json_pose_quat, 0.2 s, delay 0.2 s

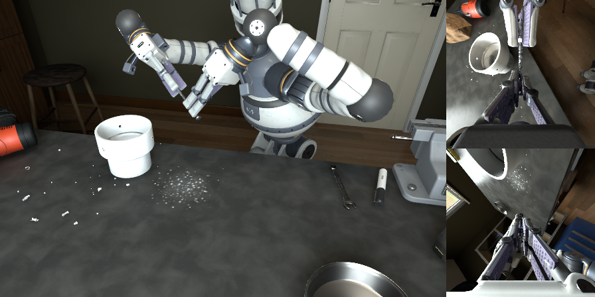R 434 132 171, -11 86 -50, -67 -43 -61, 8. L 419 205 141, 47 -40 -79, -88 -32 -36, 5. Camera 738 812 460, -46 -70 -54, -84 55 0
{"right": {"position": [0.434, 0.132, 0.171], "rotation": [0.450, -0.816, 0.286, 0.224], "gripper": 0.008}, "left": {"position": [0.419, 0.205, 0.141], "rotation": [0.013, 0.742, -0.585, 0.327], "gripper": 0.005}}

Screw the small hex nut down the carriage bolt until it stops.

{"right": {"position": [0.434, 0.132, 0.170], "rotation": [0.286, -0.580, 0.643, 0.410], "gripper": 0.000}, "left": {"gripper": 0.000}}
